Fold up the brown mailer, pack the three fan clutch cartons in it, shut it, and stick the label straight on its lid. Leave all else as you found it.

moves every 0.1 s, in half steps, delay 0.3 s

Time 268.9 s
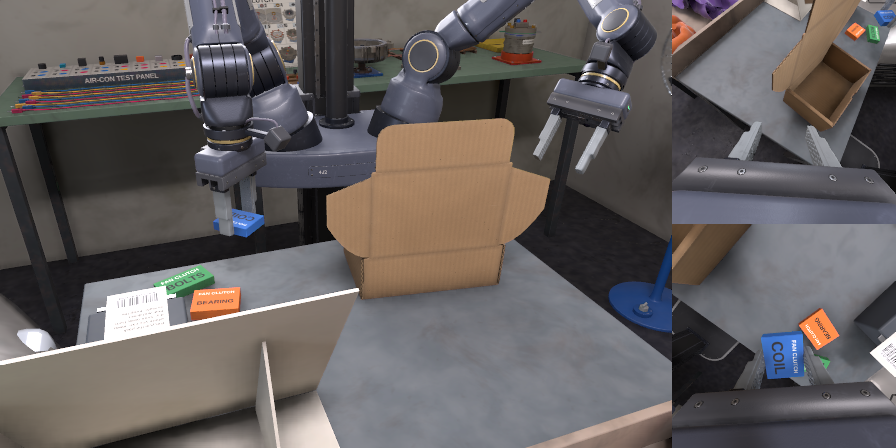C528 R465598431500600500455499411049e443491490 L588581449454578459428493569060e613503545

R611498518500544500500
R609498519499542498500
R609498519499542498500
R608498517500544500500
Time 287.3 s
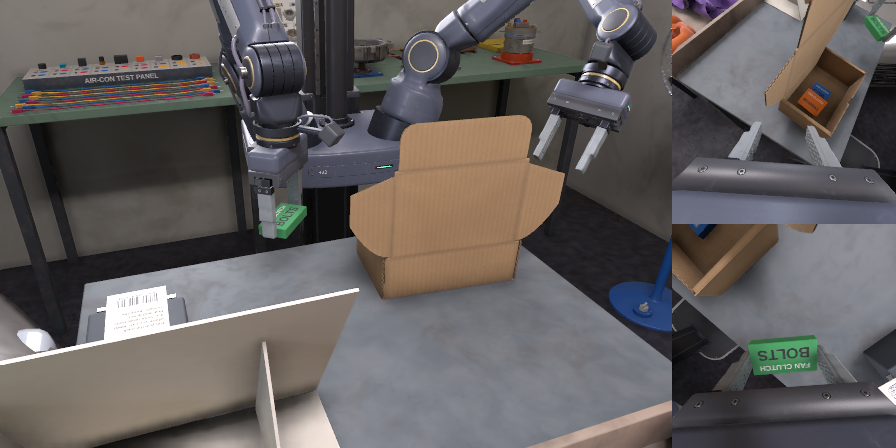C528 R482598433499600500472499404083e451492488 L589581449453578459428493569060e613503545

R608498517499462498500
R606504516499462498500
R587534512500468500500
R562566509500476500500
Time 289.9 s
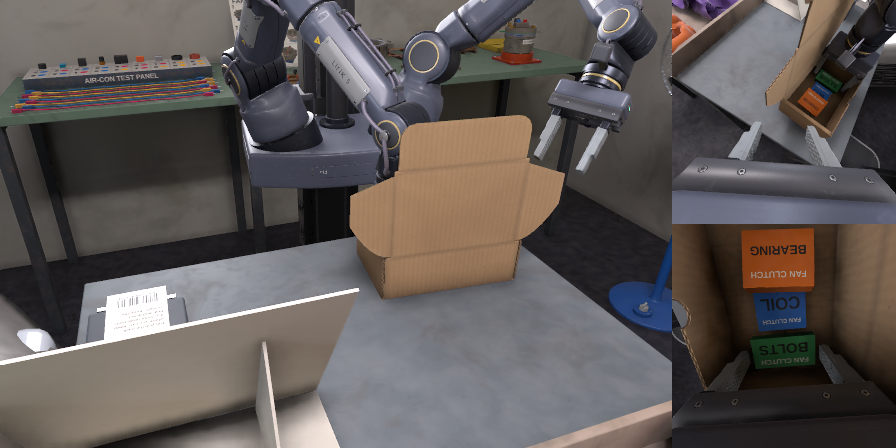C528 R524617438500600500525500403094e478509474 L589581449453578459428493569060e613503545

R433420484501500493500
R415432481503500490500
R409440478503500490500
R411446478503500490500
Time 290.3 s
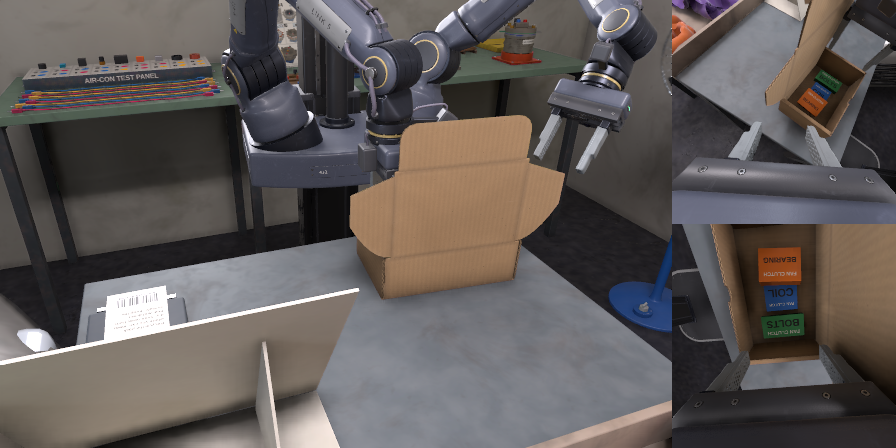C528 R519596437502600500525499403094e468499481 L589581449453578459428493569060e613503545

R416450480503500492500
R433460484503500492500
R453472491
R477484496
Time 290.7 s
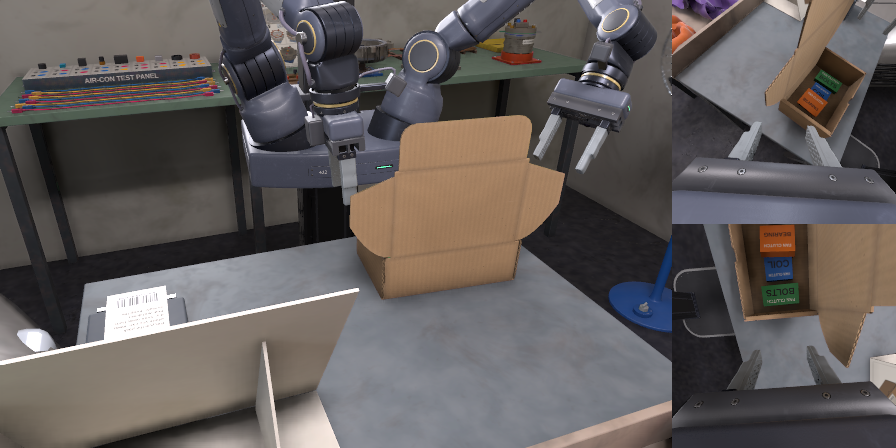C528 R503586433509600501525499403060e452493486 L589581449453578459428493569060e613503545

R491494499
hold
hold
L471510508503518490530
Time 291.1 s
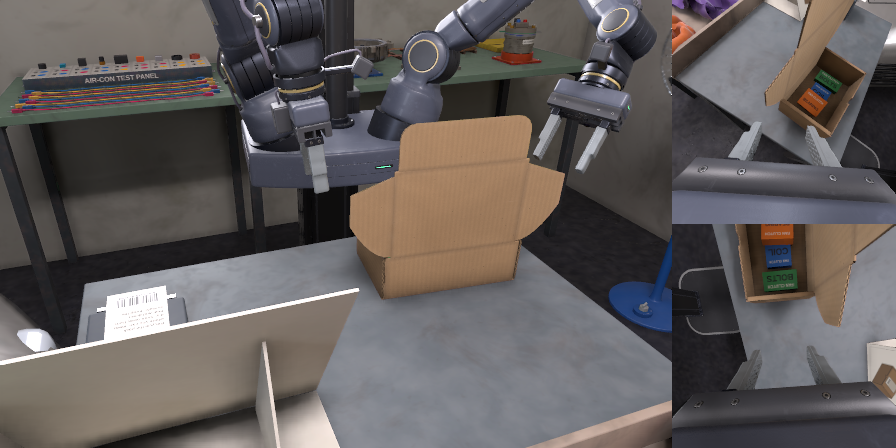C528 R493579430512599503525500403060e445491489 L588581449453578459428493569060e613503545

L445520514507536480500
L431526517508546473500
L431526515508546473500
L426532508509544475500
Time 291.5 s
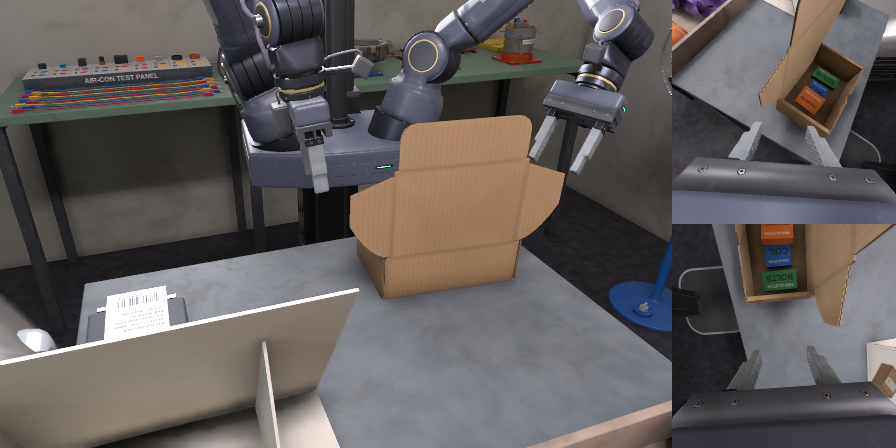C528 R493580430512599503525500403060e445492489 L585582450454581463433495574060e613503544

L418538499507542475500
L415542487507534480500
L414546479504528483500
L426560476504520488500
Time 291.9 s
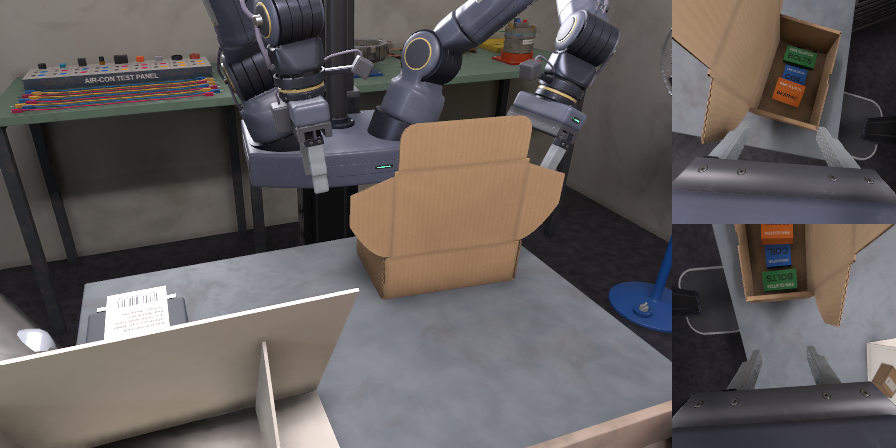C528 R493580430512599503525500403060e445492489 L570589452461590483460500591090e609503534

L438576480503516492500
L462588485500508496500
L480594493499502498500
L490582497
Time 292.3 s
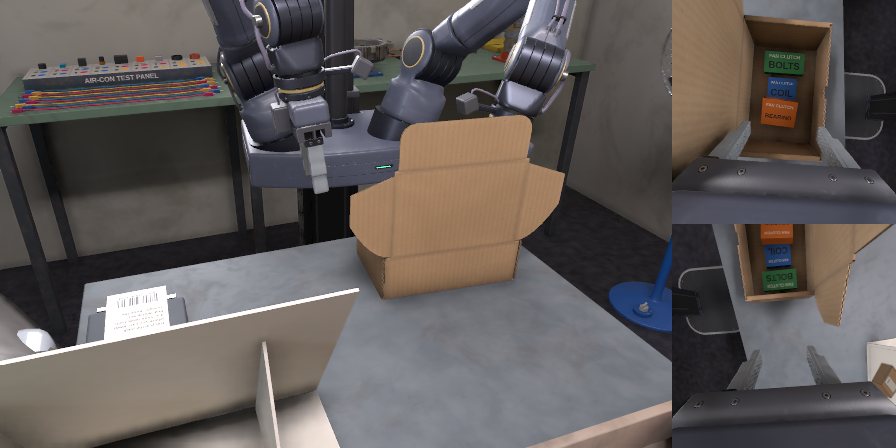C528 R493580430512599503525500403060e445492489 L554600447469595493477500597090e602508517

L493562499500500500497
L496532500498500501496
L498510501
L501498502500500500497
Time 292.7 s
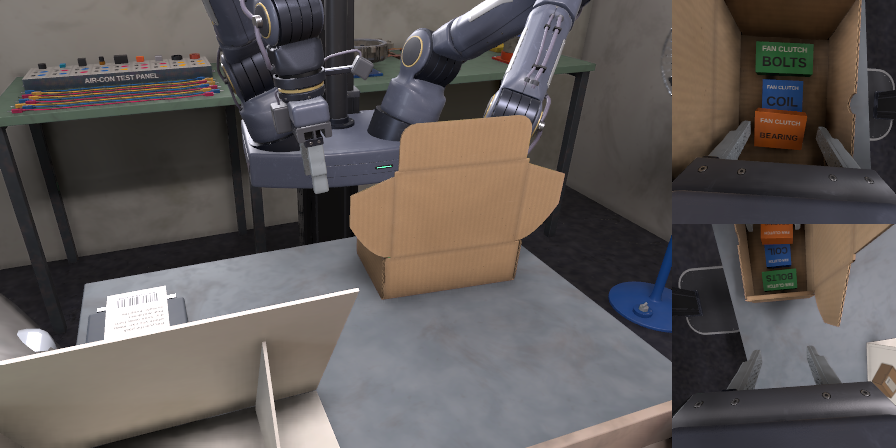C528 R493580430512599503525500403060e445491489 L550618445470595494480499598090e600517506

hold
L498498501500500500497
hold
L499498503500500500497
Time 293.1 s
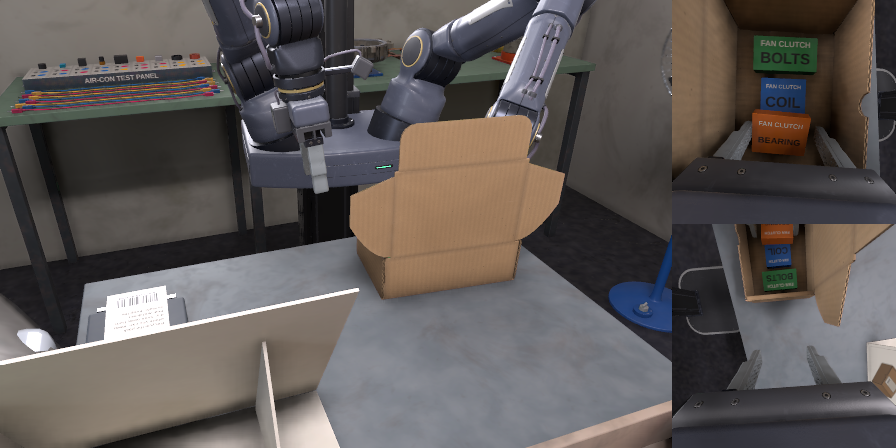C528 R493580430512599503525500403060e445491489 L549621445470595494480499598083e600519504

hold
L501498502500500500497
hold
L500500500500500500497
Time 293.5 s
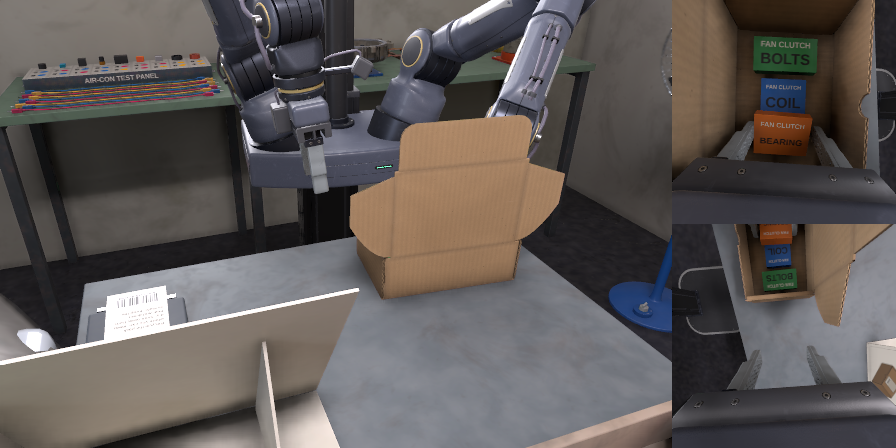C528 R493580430512599503525500403060e445491489 L549621445470595494480499598077e599519504

hold
L499500503500500500497
hold
hold
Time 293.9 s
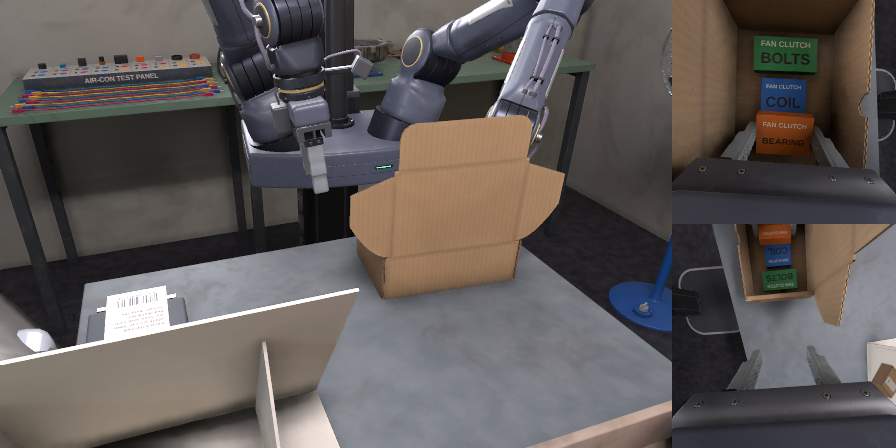C528 R493580430512599503525500403060e445491489 L549621445470595494480499598070e599519504

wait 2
L510496504501498487500
L523494508505496474500
L525494507508494467500
L522500506508494467500
L515508505506494472500
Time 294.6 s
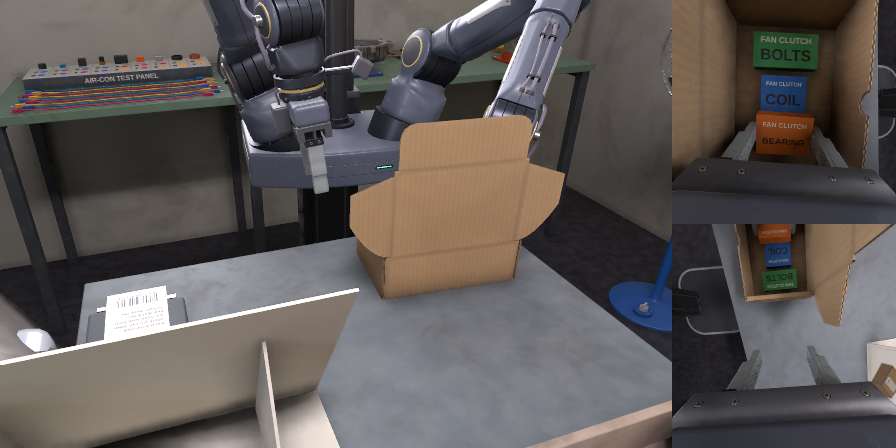C528 R493580430512599503525500403060e445492489 L551621445475597495479500598070e598518504

L510514504504496477511
L506512504
L503504501500500496500
hold
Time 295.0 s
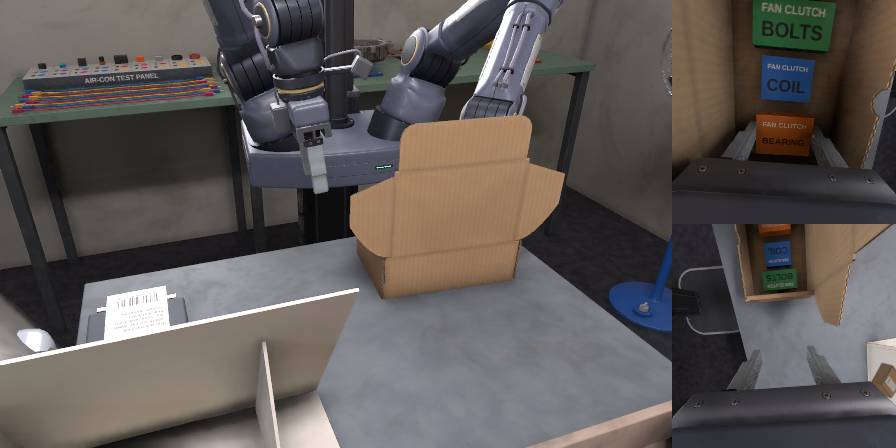C528 R493580430512599503525500403060e445491489 L555622447496600499475500597070e588513501

hold
hold
L500454504
L500408506e511460539
L506384509499498503500
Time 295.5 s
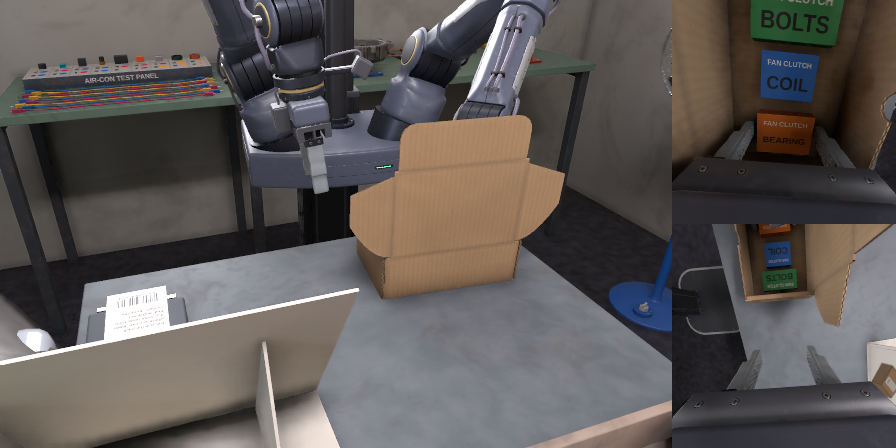C528 R493580430512599503525500403060e445491489 L555623447500600500475500597081e585513499

L516390513499494507500
L542406518493486516500
L567426527489480522500
L586440532488474529500
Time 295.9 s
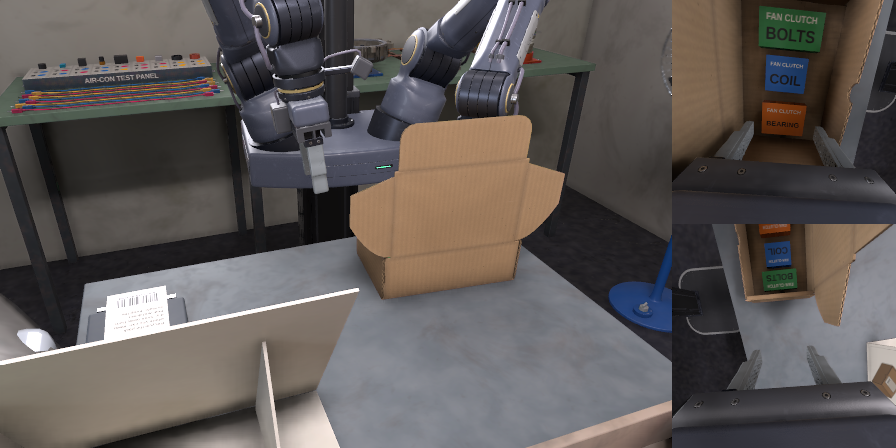C528 R493580430512599503525500403060e445491489 L555611447500600500474500597081e587506506

L589448533487472531479
L588456525484468535500
L580464515483466537500
L573470505482464542500
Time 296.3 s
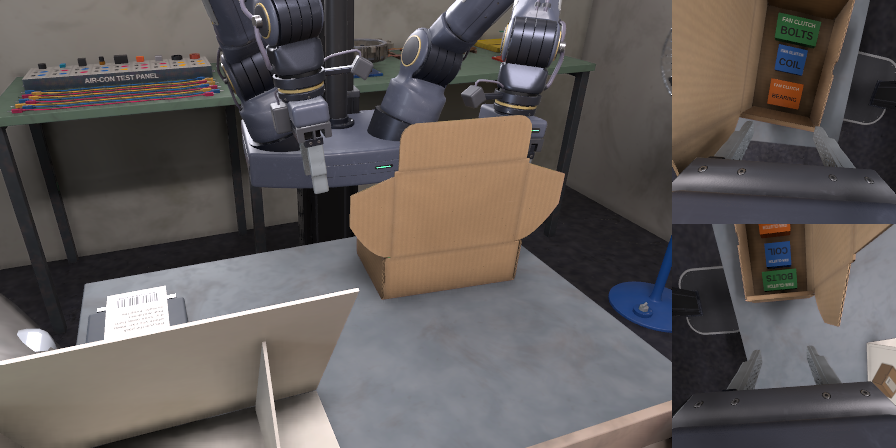C528 R493580430512599503525500403060e445491489 L568592452486599492462502592081e596498524

L564476498482464540500
L555480497482468535500
L544482497485474528500
L523490499492486516500
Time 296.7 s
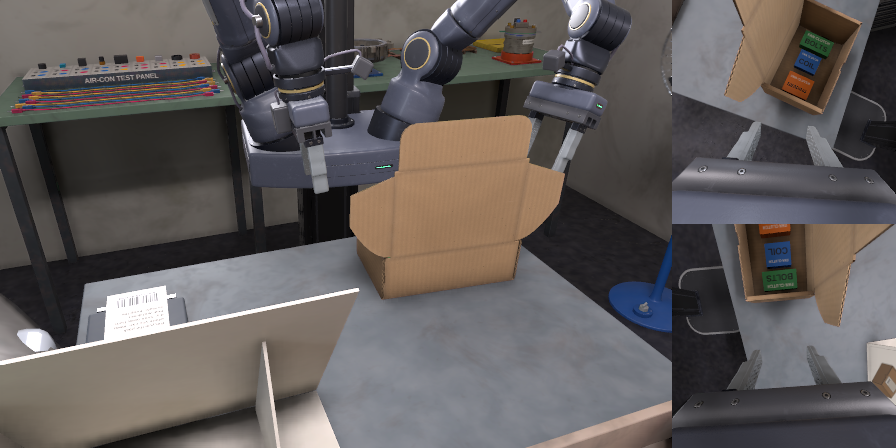C528 R493580430512599503525500403060e445492489 L585584455465590475441499580060e605496541

hold
hold
L498498501
R502496499 L497496497500504500500
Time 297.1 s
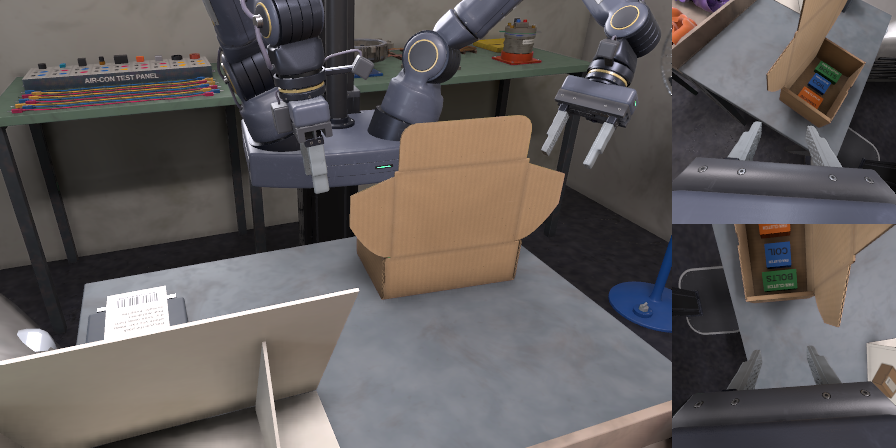C528 R493580430512599503525500403060e445492489 L594581454454579459428493569060e610499548

R521484478500502496500 L490488474496524501500
R544472454501504491500 L481482447491548504500
R558466440503506490500 L477478432489560504500
R557472443503506490500 L475482432489560504500
